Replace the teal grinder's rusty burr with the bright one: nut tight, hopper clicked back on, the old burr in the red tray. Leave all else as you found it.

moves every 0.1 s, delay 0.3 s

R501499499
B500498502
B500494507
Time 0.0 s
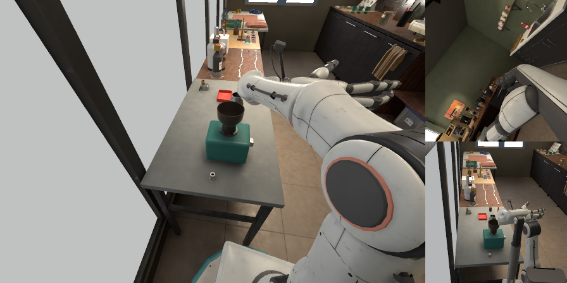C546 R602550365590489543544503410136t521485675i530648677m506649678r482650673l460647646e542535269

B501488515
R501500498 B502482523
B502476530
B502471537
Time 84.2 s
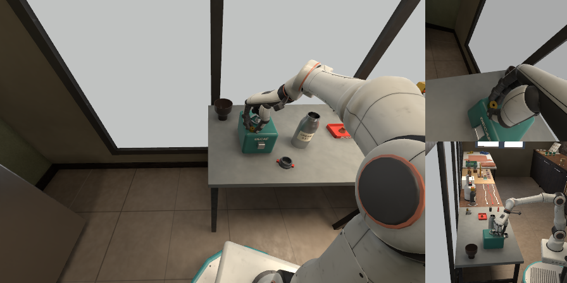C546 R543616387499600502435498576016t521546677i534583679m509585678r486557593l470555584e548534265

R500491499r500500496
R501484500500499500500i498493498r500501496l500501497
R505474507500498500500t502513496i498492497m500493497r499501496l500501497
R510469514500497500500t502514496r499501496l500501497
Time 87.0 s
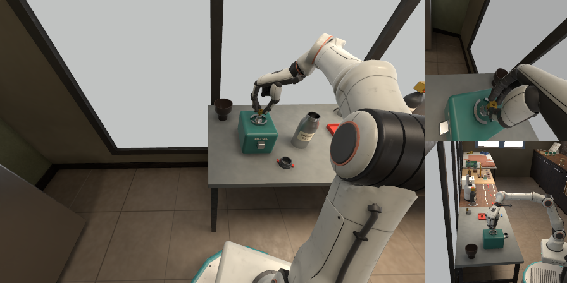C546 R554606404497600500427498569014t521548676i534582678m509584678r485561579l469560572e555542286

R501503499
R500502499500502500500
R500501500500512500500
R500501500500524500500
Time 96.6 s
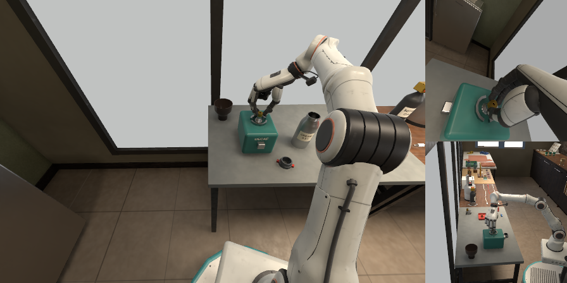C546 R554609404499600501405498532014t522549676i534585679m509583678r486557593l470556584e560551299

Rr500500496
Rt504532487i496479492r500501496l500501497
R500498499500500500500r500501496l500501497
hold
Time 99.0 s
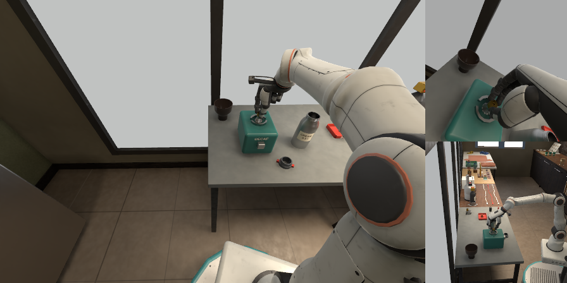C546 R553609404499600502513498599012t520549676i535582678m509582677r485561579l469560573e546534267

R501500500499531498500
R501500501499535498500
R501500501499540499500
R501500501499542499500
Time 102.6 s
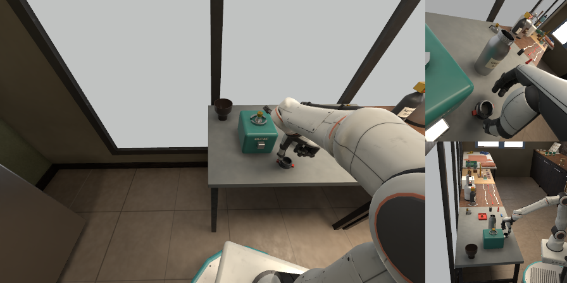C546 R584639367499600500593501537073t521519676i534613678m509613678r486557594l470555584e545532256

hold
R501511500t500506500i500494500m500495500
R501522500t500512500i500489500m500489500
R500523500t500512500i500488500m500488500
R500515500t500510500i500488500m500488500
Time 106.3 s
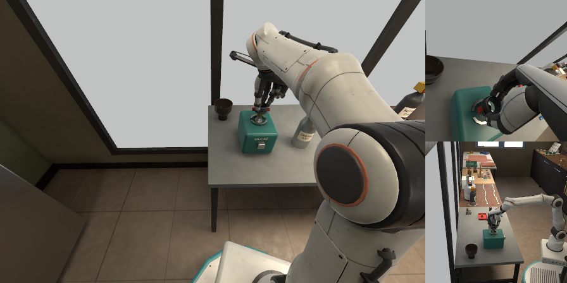C546 R553600404499600499567501574042t521534676i534597678m508598678r486561580l469559572e542536274

hold
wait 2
R501498498
hold
hold
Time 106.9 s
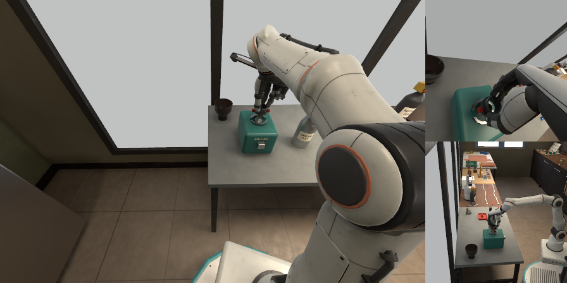C546 R553601404499600499567501574042t521534676i534597678m508598678r486561580l469559572e542536273

hold
R500503499500498498500
R499509500500497496500
R499515499
R501517499
R501516498
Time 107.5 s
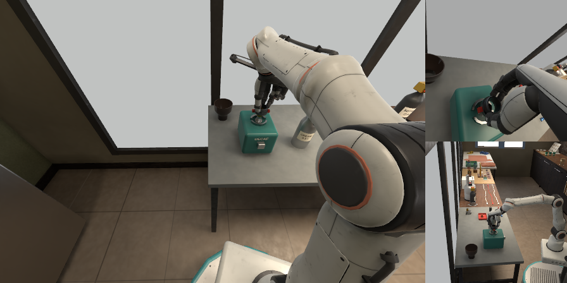C546 R553602404501600499565500576042t521534676i534597678m508598678r486561580l469559572e542536273

R501512498
R501510498
R501508499
R500507499
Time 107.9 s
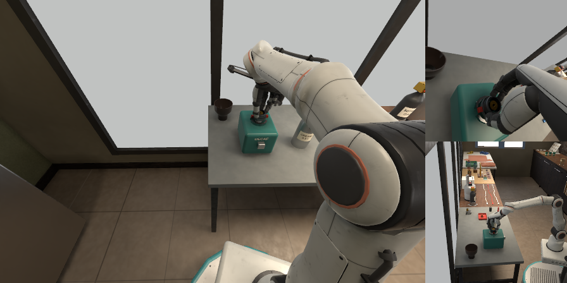C546 R553609404502600499565499576042t521534676i534597678m508598678r486561580l469559572e542536274

R500505499
hold
hold
Rt501519496i499490498m500489496
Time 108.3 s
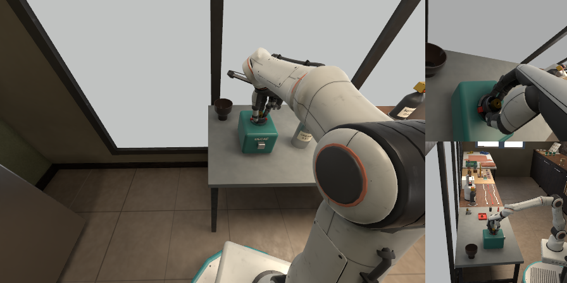C546 R553614404502600499565499576042t521534676i534597678m508598678r486561580l469559572e542536274

Rt500506499i500496499m500496499
R501499499t500499500i500501500m500501500
R501498499t500499500m500502500
R501491499t500499500i500502500m500503500
R500483501500499501500t500498500i500502500m500503500
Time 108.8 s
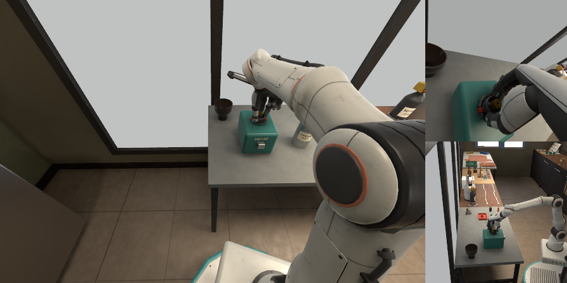C546 R553614404502600499565499576042t521533676i534596678m508597678r486561580l469559572e542536274

R496480511502494507500t500495500i500507500m500506500r500499502l500499502
R492484522505489514500t501490500i500512500m500511500r500500505l500500504
R488493534507486518500t501486500i500516500m501515500r500498505l501497507
R484500542508485519500t501483500i500517499m501517499r500497509l501499504
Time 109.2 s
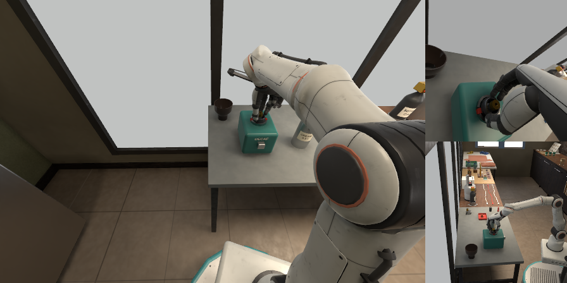C546 R553610405502600499564499576047t520531676i534599678m508600678r486561580l469559572e542536274

R482507546508485520500t500482500i500517499m501517499l501497507
R482509548509485521500t500482500i500517500m500517500r500499507
R482512549509485521500t500482500i500516500m500517500r500500503l501498504
R482514548509486520500t500484500i500517500m500517500r500500503l501500502
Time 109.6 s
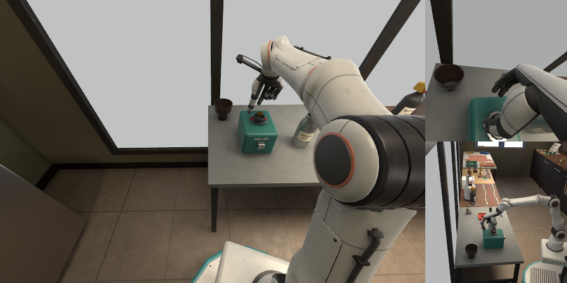C546 R546607418479598505548506588078t521517676i534616678m509616678r486559586l469557578e545539281

R481517545509486520500t500489500i499509501m500512500
R482517539508488519500i499505501m500507500
R485518531508490517500i500502500
R487520522507492514500
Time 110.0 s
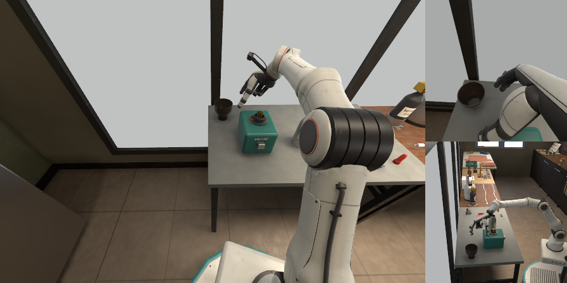C546 R537612440452588505524507597123t521493677i534638678m509638678r486557593l470555584e551551300

R490517512504495509500
R494512504502499505500i500501500
R497506500
hold
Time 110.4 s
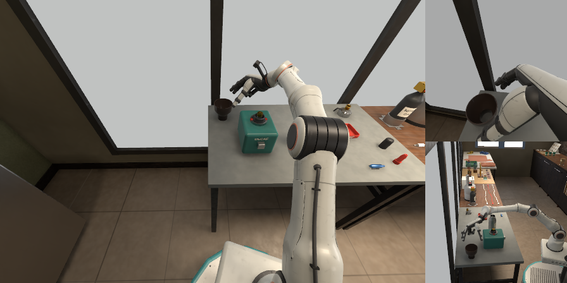C546 R529620453433574502505501600135t521488676i534644678m509645678r486557594l470556584e556568316

R500500499
hold
hold
hold
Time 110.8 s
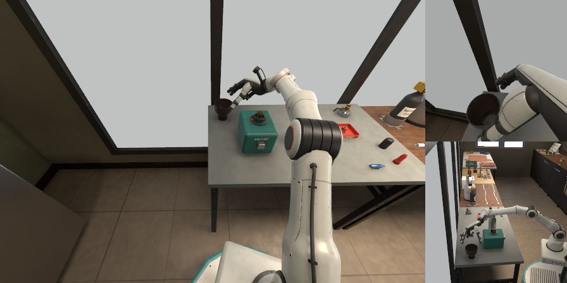C546 R527623455430571503504500600136t521488676i534645678m509645678r486557594l470556584e557570318

R487512499t500505500i500497500m500496500
R475524499t500510500i500491500m500490500
R473525499t500512500i500490500m500488500
R483516499t500511500i500490500m500488500
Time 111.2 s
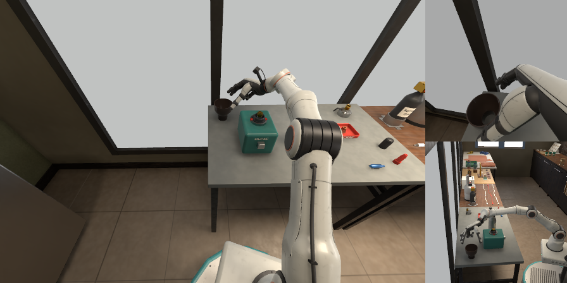C546 R527623455430571503504500600136t521488676i534645678m509645678r486557594l470556584e557570318

R492507498t500512500i500490500m500488500
Rt500512500i500490500m500488500
R501499499t500506500i500491499m500494500
Rt500508501i500499500m500497500r500500499
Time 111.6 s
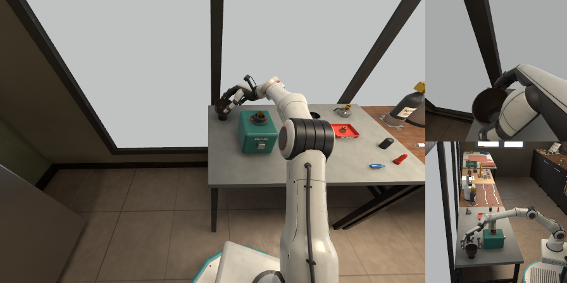C546 R517633455430571503504500600111t521501677i534634679m509633678r486557594l470556584e553571319

Rt501527500i499492501m500489499r500500496l500500497
Rt502546495i499484500m499481497l501500496
Rt502549493i498478500m499476496r500500496l501501496
Ri498477499m500475496r500500496l501501496
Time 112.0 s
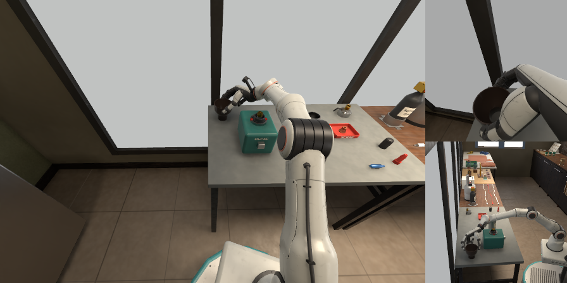C546 R517633455430571503504500600101t522504677i534626678m509627678r486557594l470556584e553571319

Rm500474496r500500496
R501497499r500501496l501501497
R501491499r500501496l500501497
R501481498
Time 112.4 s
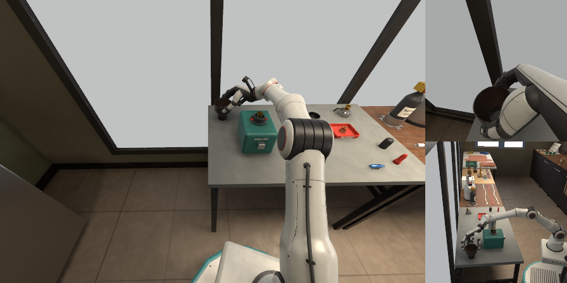C546 R517633455430571503504500600098t522509677i533628678m508628678r486557589l470556579e553571319

R502467496500501500500r500501496l500501497
R505457493500502499500
R510452486500503500500
R515451479500504500500r499502498l500501498
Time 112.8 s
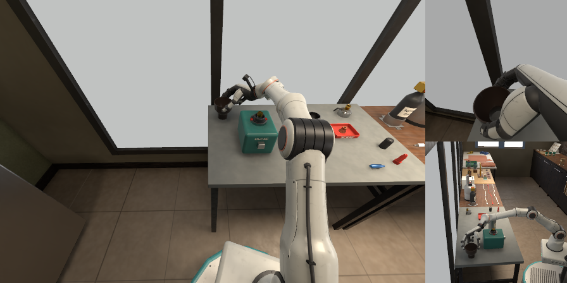C546 R517630455430571503504500600098t522508677i533627678m509627678r486558584l470558576e552570318

R520455473500505500500
R522458469500505500500
R526462465500506500500t501548493r500502499
R527466463500506499500
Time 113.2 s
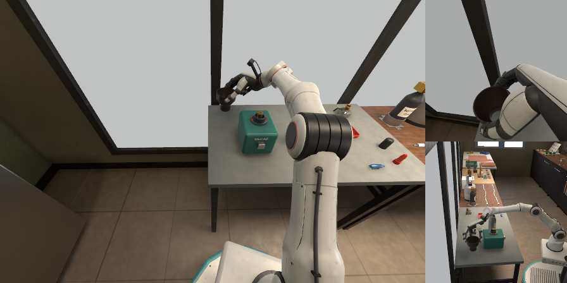C546 R521611450430571506509500600098t522508677i533627678m509627678r486559581l469559573e553560310

R528469461499506499500
R528472459499506500500
R530476458499506500500
R531478457499506500500
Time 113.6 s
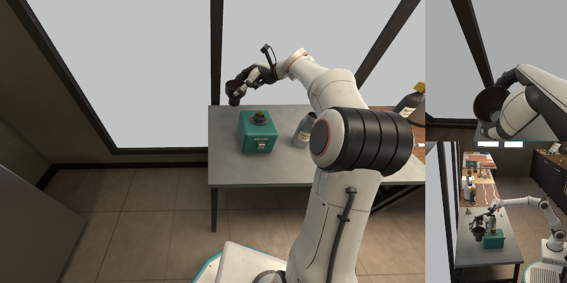C546 R531595436431571514519499598098t521508677i533627678m509627678r486561580l469559572e553545292

R530482459499506499500
R527488461499506499500
R523495467499505500500
R518501474499504500500
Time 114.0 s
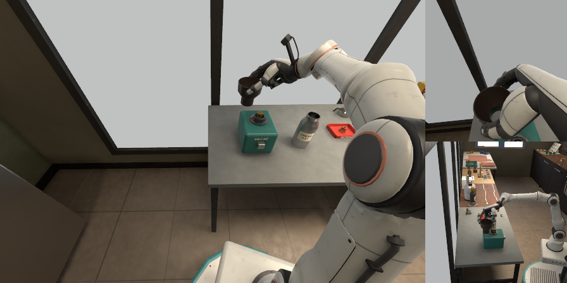C546 R544585419433571522530499595098t521508677i533627678m509627678r486561580l469559572e552536273

R511507484499503499500
R504509493
R501507498
hold
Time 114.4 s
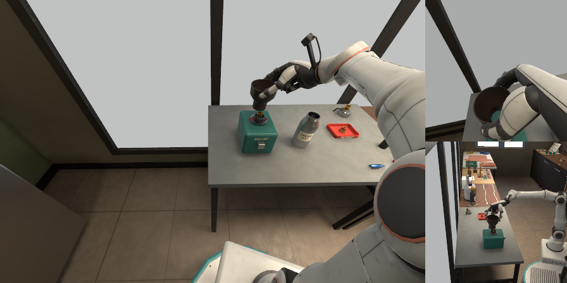C546 R554582405435571528539499592098t521508677i533627678m509627678r486561580l469559572e549533259

hold
hold
hold
hold
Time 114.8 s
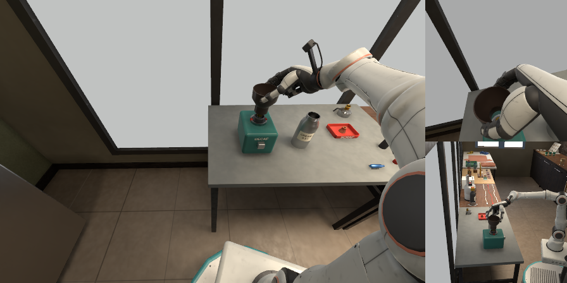C546 R555585403436572528540500592098t521508677i533627678m509627678r486561580l469559572e549533258

R499500500t503547493i499477500
hold
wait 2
R501502497499500501500
R501506496497500501500
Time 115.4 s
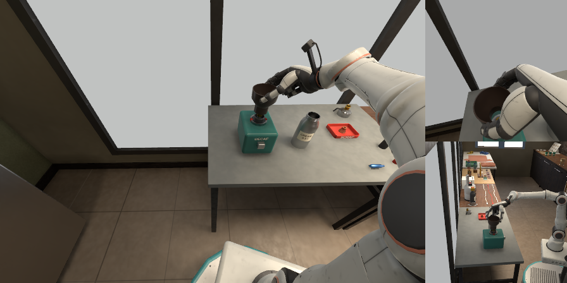C546 R555585404436572528539500592098t521508677i534627678m509627678r486561580l469559572e549533258

R501510497498500501500
R500511499
R500511499
R500509499
